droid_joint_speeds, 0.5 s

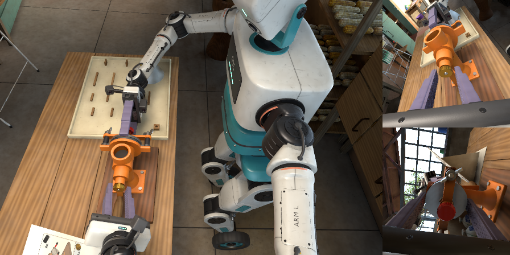R joints 64 31 -88 94 -3 26 -22, 444 134 159, 2 100 0, 0 0 -100, 88. L joints 95 83 -107 94 -25 65 61, 446 289 159, 19 -87 -45, -91 2 -41, 38. Torso joints 356. Base. Camera 305 577 835, -6 -59 -80, -100 2 6

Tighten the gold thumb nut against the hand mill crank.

[0.00, 0.00, 0.00, 0.00, 0.00, 0.00, 0.00, 0.39, 0.01, -0.46, -0.05, -0.58, 0.05, 0.65, 0.90, 1.00, 0.001, 0.000, 0.000, 0.000]
